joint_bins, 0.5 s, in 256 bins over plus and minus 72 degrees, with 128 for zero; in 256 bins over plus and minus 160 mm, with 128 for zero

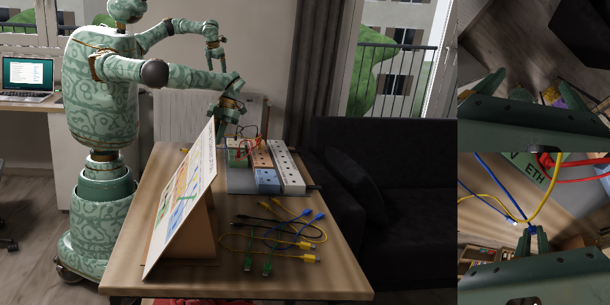R joints 110 51 -107 88 136 -128 31, 498 -387 113, -25 -29 -92, 77 -64 -1, 14. L joints 138 59 -116 109 -120 107 -134, 503 344 237, 20 15 -97, 57 -82 -1, 110. Torso joints 268. Base. Camera 477 -1718 582, 5 93 -36, 100 -3 6

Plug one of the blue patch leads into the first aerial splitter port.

127 135 143 112 123 146 118 1 128 128 128 128 128 128 128 255 128 128 128 128
